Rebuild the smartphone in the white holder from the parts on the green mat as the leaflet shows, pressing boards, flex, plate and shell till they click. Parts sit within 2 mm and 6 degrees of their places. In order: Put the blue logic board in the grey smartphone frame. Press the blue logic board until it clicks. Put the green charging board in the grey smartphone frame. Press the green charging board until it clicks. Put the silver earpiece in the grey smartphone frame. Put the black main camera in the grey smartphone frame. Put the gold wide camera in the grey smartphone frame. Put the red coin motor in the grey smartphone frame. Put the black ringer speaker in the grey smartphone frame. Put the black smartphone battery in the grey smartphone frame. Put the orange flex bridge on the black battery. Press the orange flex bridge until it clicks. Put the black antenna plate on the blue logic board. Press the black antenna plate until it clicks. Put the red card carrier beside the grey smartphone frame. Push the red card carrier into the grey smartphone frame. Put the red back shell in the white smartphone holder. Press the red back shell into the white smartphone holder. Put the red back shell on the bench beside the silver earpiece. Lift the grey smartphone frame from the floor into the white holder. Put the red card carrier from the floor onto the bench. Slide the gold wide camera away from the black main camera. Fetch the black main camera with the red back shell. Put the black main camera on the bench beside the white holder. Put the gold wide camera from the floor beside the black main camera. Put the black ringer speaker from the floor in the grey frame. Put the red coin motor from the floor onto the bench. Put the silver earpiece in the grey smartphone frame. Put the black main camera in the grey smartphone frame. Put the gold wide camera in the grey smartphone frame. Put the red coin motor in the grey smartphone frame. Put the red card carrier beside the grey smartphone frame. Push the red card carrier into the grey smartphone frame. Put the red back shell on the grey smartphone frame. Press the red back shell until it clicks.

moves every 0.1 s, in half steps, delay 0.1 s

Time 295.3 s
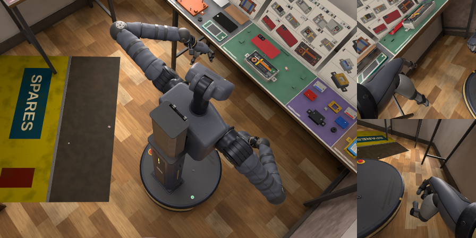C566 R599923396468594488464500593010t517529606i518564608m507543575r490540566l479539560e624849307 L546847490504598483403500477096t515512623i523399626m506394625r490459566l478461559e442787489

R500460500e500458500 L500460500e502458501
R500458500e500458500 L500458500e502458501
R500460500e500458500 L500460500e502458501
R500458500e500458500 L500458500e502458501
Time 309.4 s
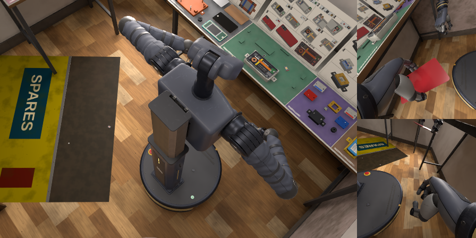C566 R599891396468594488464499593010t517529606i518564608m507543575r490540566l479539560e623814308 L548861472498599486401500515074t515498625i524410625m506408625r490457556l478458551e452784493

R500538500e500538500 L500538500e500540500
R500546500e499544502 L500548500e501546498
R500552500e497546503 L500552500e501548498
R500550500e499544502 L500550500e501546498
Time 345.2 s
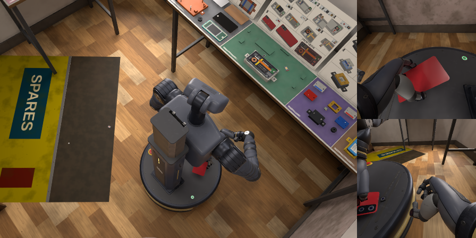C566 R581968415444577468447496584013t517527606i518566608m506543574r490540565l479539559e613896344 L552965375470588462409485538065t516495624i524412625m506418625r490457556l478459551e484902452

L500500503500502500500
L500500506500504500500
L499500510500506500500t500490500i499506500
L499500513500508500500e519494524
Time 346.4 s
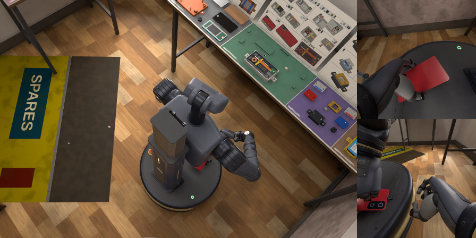C566 R581968415444577469447496585013t517527606i518566608m506543574r490540565l479539559e612896344 L552965384463588469418485555064t515495624i523412625m506418625r490457556l478459551e492899463

L504498520500514500500
L504498520500514500500
L504500520500514500500
L504500520500514500500
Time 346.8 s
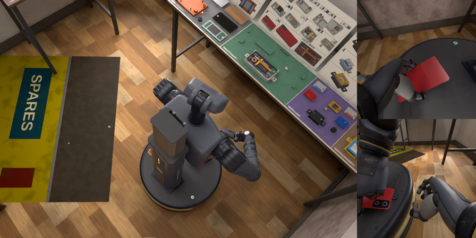C566 R581968415444577469447496585013t517527606i518566608m506543574r490540565l479539559e612896344 L553965388460588473424485563064t515495624i523412625m506418625r490457556l478459551e496897467

L507500519500514500500
L507500519500516500500
L505500518500516500500
L505500518502516501500
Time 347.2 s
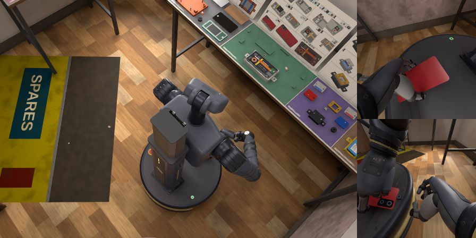C566 R581968415444577469447496585013t517527606i518566608m506543574r490540565l479539559e612896344 L554965392458588478432485572064t515495624i523412625m506418625r490457556l478459551e501895470

L507500519502516501500
L508500521500518500500
L507500517500516500500
L507498514500512500500
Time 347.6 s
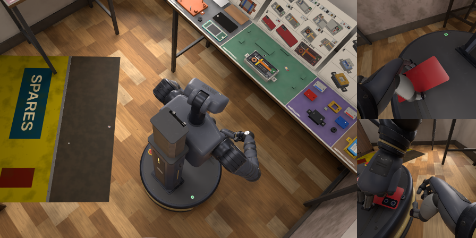C566 R581968415444577469447496585013t517527606i518566608m506543574r490540565l479539559e612896344 L555965397455588483441485579064t515495624i523412625m506418625r490457556l478459551e506894472

L504498511500510500500
L503500508500508500500
hold
hold
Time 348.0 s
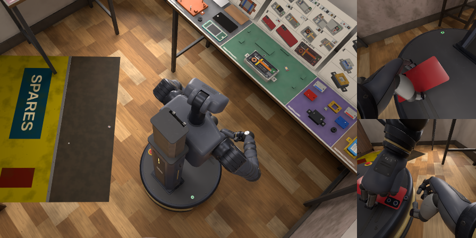C566 R581968415444577469447496585013t517527606i518566608m506543574r490540565l479539559e612896344 L556965399454588487447485583064t515495624i523412625m506418625r490457556l478459551e509893473

hold
Ri500499500
R496504499t500501500i500498499 L502500501
R491508498498498499500t500504499i500496498m500500498r500500499l500501499
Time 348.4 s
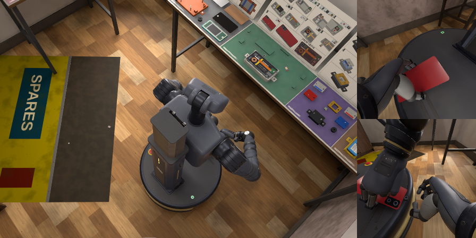C566 R581968415444577469447496585012t517527606i518566608m506543574r490540565l479539559e612896344 L556965399454588487447485583064t515495624i523412625m506418625r490457556l478459551e509893473

R491510498t500501500i500499500m500501500r500500501l501500500 L503500503
R493510499t500503499i500497499m500500499r500500499l501500499 L506500502
R491510498500498500500t500499501i500501501m500500501r500500501l500500501 L507500504
R491508498m500500501 L505500504
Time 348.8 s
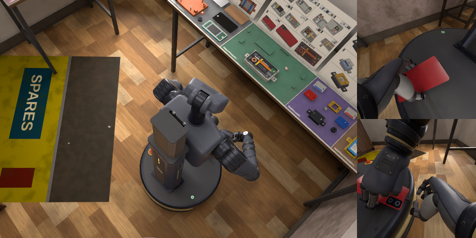C566 R579970415445577467446497584008t517530605i518563607m506543573r491540565l479539559e611896344 L557965399454588487447485583064t515495624i523412625m506418625r490457556l478459551e509893473

R491508498500498500500t500499501l500500501 L505500504
R493510496498498499500 L505500504
R493510496
R493510499 L503500503
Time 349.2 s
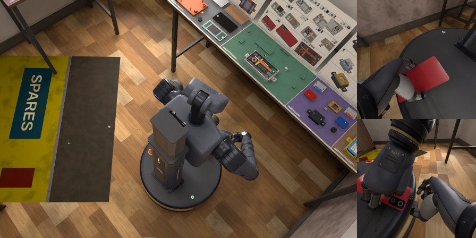C566 R577972414446577466445497583010t517529607i518565608m506544574r490540566l479539560e610897345 L558965400454588487447485583064t515495624i523412625m506418625r490457556l478459551e510893473

hold
hold
R500500500 L502500501
hold
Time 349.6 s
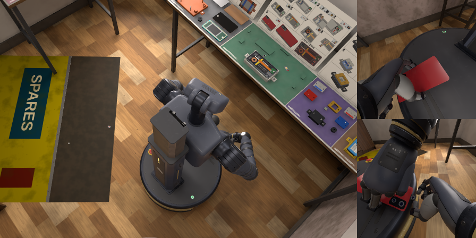C566 R577973414446577466444498583010t517529607i518565608m506544574r490540566l479539560e610897346 L558965400454588487447485583064t515495624i523412625m506418625r490457556l478459551e510893473

hold
hold
Rt500505500i500495500
hold
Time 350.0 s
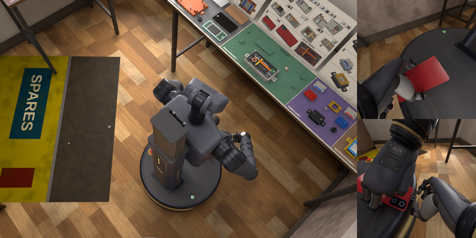C566 R577974414446577466445498583010t517529607i518565608m506544574r490540566l479539560e610897346 L558965401454588487447485583064t515495624i523412625m506418625r490457556l478459551e510893473

Ri500495500
hold
Rt500498499i500498499
Rt501500498i501497498m500500498r500500498l500500498
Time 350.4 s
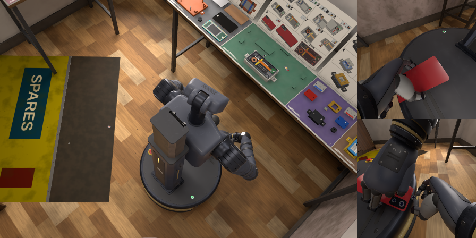C566 R577973414446577466445498583004t517533607i518561608m506544574r490540566l479539560e610897346 L558965401454588487447485583064t515495624i523412625m506418625r490457556l478459551e510893473

Rm500500497r500500497
Rt501502499i501497499m500500497l501500497
Rt500502499m500500497r500500497
Rm500500497r500500497l501500497
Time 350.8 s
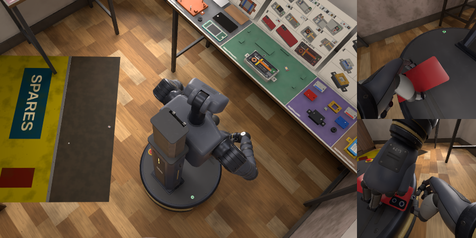C566 R577973414446577466445498583004t518532606i519560608m506544571r491540563l479539557e610897346 L558965401454588487447485583064t515495624i523412625m506418625r490457556l478459551e510893473

Ri500496499m500500497
Rm500500497r499501498l500501498
R500496500
R502492501
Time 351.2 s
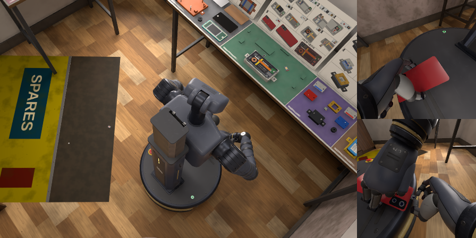C566 R577973414446577466445497583004t518533606i518560608m506544567r490540560l479540554e610897346 L558965401454588487447485583064t515495624i523412625m506418625r490457556l478459551e510893473

R502490501
R503490500
R503492500e511494499
R503492503
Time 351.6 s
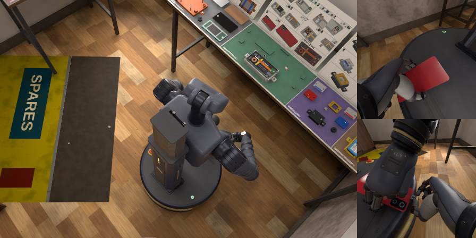C566 R577971414446577466445498583004t518533606i518560609m506544566r490541560l479540554e610897345 L558965401454588487447485583064t515495624i523412625m506418625r490457556l478459551e510893473

R502494501
hold
hold
R503498500 L499496502
